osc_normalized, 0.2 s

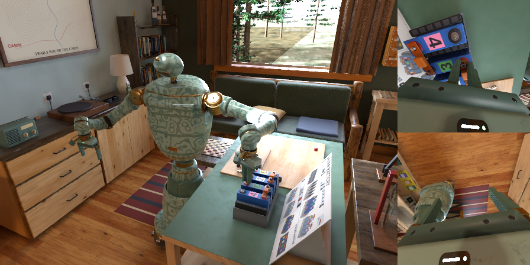R 376 -430 48, -9 -1 -100, 0 -100 1, 110. L 453 502 143, 1 1 -100, -54 -84 -1, 17. Base. Camera 1414 668 802, -85 -34 -41, -36 93 -2

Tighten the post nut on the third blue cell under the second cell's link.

[0.000, 0.000, 0.000, 0.000, 0.000, 0.000, -1.00, 0.000, 0.000, 0.000, 0.002, 0.001, -0.005, 0.56, 0.000, 0.000, 0.000]
